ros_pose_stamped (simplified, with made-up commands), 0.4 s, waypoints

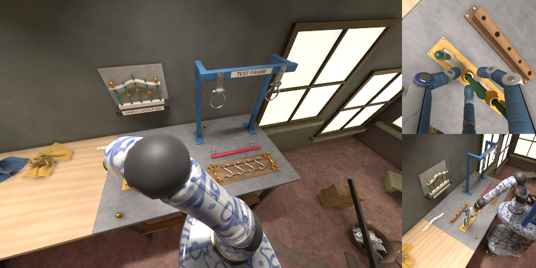R 417 369 112, 38 10 -92, 25 -97 0, 32, tips 0 -24 146, 21 12 146, -20 12 146. Base. Camera 18 132 728, 67 -17 -72, -24 -97 0
pose: {position: {x: 0.4168, y: 0.3693, z: 0.1124}, orientation: {x: -0.972, y: -0.126, z: -0.198, w: 0.025}}
gripper: {position: 0.0321}
thumb: {thumb_x: 0.0000, thumb_y: -0.0241, thumb_z: 0.1460}
index: {index_x: 0.0211, index_y: 0.0122, index_z: 0.1461}
middle: {middle_x: -0.0203, middle_y: 0.0119, middle_z: 0.1461}
base: {forward: 0.0000, left: 0.0000, turn_left: 0.000}

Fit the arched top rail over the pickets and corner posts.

pose: {position: {x: 0.4131, y: 0.3694, z: 0.1879}, orientation: {x: -0.972, y: -0.126, z: -0.198, w: 0.025}}
gripper: {position: 0.0336}
thumb: {thumb_x: 0.0000, thumb_y: -0.0237, thumb_z: 0.1461}
index: {index_x: 0.0221, index_y: 0.0125, index_z: 0.1461}
middle: {middle_x: -0.0212, middle_y: 0.0123, middle_z: 0.1463}
